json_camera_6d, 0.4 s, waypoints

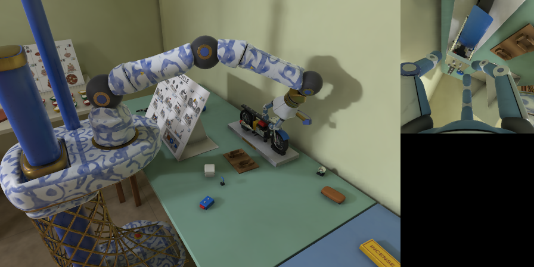R 273 -50 1024, -22 40 89, -91 26 -34, 49, tips 0 -60 147, 17 9 146, -17 9 146. Base. Camera 674, -3 -84 -54
{"arm": {"position": [0.273, -0.050, 1.024], "rotation": [0.365, 0.880, -0.304, -0.905, 0.259, -0.338], "gripper": 0.049, "thumb": [0.000, -0.060, 0.147], "index": [0.017, 0.009, 0.146], "middle": [-0.017, 0.009, 0.146]}, "base": [0.000, 0.000, 0.000]}

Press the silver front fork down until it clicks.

{"arm": {"position": [0.272, -0.079, 1.005], "rotation": [0.365, 0.880, -0.304, -0.905, 0.259, -0.338], "gripper": 0.111, "thumb": [0.000, -0.077, 0.147], "index": [0.049, 0.028, 0.147], "middle": [-0.050, 0.028, 0.146]}, "base": [0.000, 0.000, 0.000]}
